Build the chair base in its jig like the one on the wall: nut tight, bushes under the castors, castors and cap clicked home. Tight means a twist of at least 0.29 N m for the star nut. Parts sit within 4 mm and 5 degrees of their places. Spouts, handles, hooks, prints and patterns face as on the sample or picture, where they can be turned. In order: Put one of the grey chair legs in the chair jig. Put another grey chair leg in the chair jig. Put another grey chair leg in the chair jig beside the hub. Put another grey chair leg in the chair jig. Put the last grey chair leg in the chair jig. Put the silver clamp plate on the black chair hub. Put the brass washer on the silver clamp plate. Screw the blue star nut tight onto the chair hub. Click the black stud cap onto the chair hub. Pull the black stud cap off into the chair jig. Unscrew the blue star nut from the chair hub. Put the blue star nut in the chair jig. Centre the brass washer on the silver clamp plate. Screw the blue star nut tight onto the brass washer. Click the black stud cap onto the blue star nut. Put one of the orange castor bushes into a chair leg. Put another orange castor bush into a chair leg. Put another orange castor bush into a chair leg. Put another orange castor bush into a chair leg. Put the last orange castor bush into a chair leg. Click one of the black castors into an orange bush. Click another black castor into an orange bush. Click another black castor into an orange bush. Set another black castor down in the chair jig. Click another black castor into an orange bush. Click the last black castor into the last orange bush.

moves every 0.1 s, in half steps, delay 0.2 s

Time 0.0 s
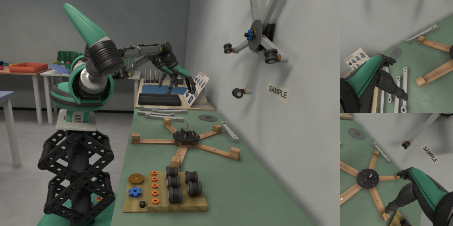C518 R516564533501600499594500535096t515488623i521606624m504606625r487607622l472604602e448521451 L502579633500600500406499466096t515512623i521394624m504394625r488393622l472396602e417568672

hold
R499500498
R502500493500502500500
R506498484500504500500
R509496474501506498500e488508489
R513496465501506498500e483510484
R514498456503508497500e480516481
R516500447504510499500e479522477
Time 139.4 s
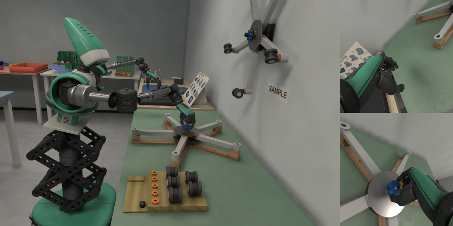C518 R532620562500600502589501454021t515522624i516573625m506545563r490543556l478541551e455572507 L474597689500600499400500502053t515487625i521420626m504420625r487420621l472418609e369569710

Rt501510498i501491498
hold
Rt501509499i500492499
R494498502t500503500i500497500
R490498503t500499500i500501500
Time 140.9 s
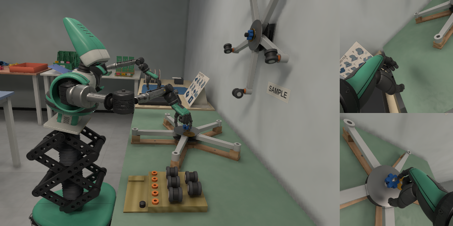C518 R525620560501600502592500461042t515510624i515589625m506544570r490541562l479539555e453572500 L474597689500600499400500502053t515487625i521420626m504420625r487420621l472418609e369569710

R480498497501474502500i501492500m500500501r500500502
R479498500500472500500i502492500m500500501r500500502
R480500504500470500500i502491500r500500502l500500501
R483500507500470500500i503491501
R486498510500470500500
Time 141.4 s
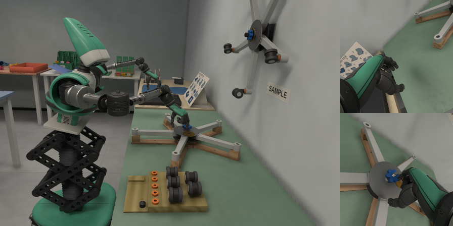C518 R520620558500600501599500483041t515510624i513587625m506543574r490541565l478540558e449572491 L474597689500600499400500502053t515487625i521420626m504420625r487420621l472418609e369569710

R488500510500472500500
R493500510501472502500i503500500
R496500509502472501500i502502500l501499501
R499500511502472499500i502504500
R499500511500472500500i501507500e496496495
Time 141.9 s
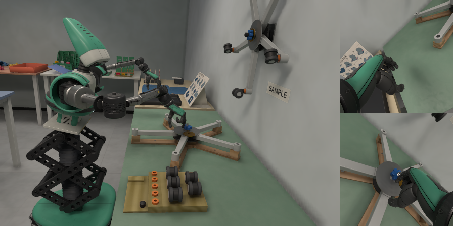C518 R518619560500600501600500507035t515510624i516577625m506543574r490541565l478540559e446573487 L473597689500600499400500502053t515487625i521420626m504420625r487420621l472418609e369569710

R505500509500472500500i501508500
R509500508500472500500i500508500
R510500507500472500500i500509500
R512500507500472500500i500511500
R516502506502472499500i499512500
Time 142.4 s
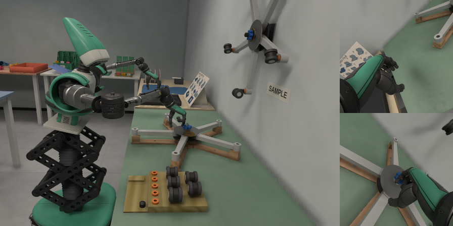C518 R518619562500600501596500528036t515510624i516578625m506543574r490541566l479539560e445573485 L473597689500600499400500502053t515487625i521420626m504420625r487420621l472418609e369569710

R520502503502474499500i499513500
R523502501500474500500i499515500
R526502503500474500500i499518500
R527502498500474500500i498521499
R530502495500474500500i498525499
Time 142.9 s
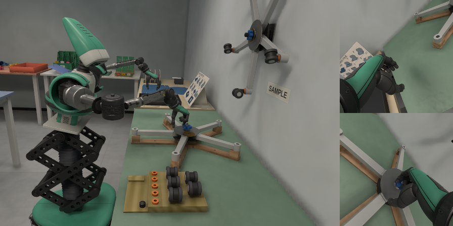C518 R521619562500600501585500552034t515510624i516574625m506543574r490541566l479539560e445574485 L473597689500600499400500502053t515487625i521420626m504420625r487420621l472418609e369569710

R533502490500474500500i497527498
R536502487499474498500i496530498
R536502481499476498500i494526496e508502514
R535502477499478498500i493525496e509500516
R528504481500478500500i496503498
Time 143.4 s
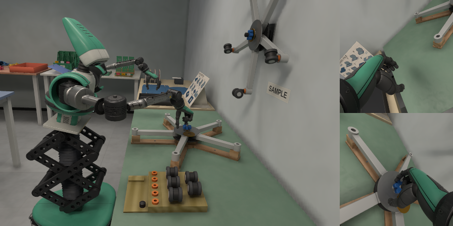C518 R525619562499600501569500572039t515510624i519584626m506543574r490541566l479539560e447576489 L473597689500600499400500502053t515487625i521420626m504420625r487420621l472418609e369569710

R518500489500476500500i501485502
R509500510500484500500i502482503
R504502528i502487502
R503504524i501493501
hold
